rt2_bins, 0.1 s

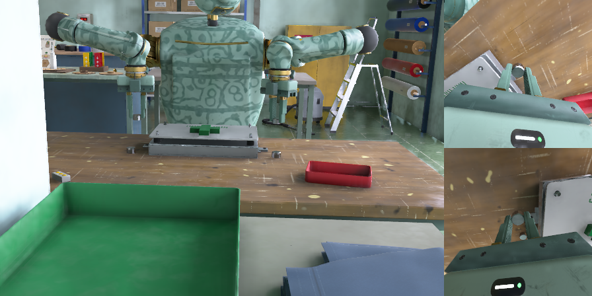R 383 -220 96, -1 1 -100, -11 99 1, 26. L 385 225 96, 0 0 -100, 68 73 0, 26. Base. Camera 1954 113 377, -97 -4 -24, -4 100 2

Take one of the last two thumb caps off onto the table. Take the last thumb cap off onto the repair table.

0 129 126 115 128 128 124 255 129 130 116 129 128 97 255 128 128 128
